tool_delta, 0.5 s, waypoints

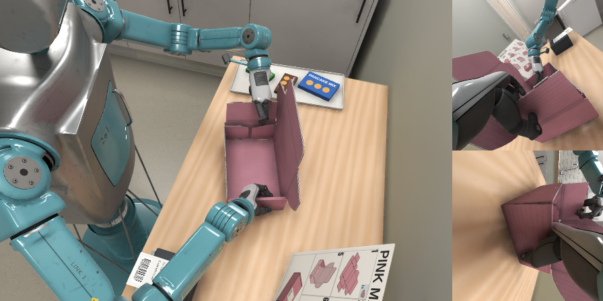R 112 822 398, 66 75 2, -1 -1 100, 3, tips 16 45 123, 20 63 124, 4 63 124. L 90 710 622, 4 97 -23, -17 24 96, 29, tips 16 -16 107, 16 -77 107, 6 -44 75. Base. Camera 848, 0 81 58, 100 0 0

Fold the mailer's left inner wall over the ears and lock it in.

R508498510501498499497t503528484i499486494m501491496 L506452540485500499496t499497499i500500500m501501500 B500500500
